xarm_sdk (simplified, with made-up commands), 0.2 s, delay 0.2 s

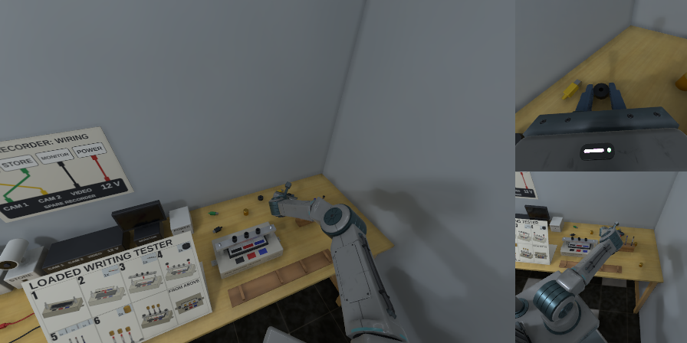R 793 325 768, 87 -3 -50, -4 -100 -1, 29. Base. Camera 3 183 1570, 72 29 -63, 38 -93 0
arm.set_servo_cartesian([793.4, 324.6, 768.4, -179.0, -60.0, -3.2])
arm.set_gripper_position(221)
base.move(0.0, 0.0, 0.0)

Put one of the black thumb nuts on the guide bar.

arm.set_servo_cartesian([784.8, 329.3, 829.4, -179.0, -60.1, 1.9])
arm.set_gripper_position(0)
